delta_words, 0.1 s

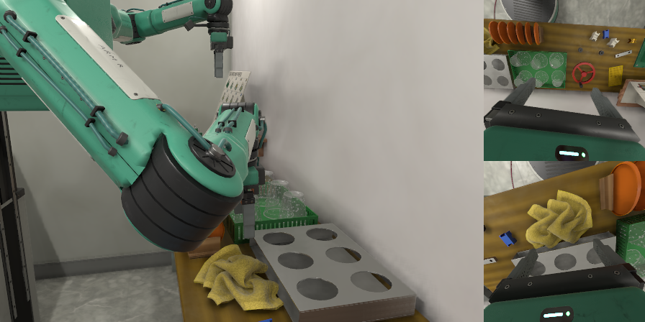R 5 308 756, 5 100 4, -17 -3 98, 110. L -74 18 1256, 0 100 0, -11 0 99, 110. Base. Camera 452, 0 23 97, 100 0 0

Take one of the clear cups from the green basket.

R left 9 down 4 near 8 tipnear 2 cw 2 tipleft 2 L right 0 tipaway 0 B500500500
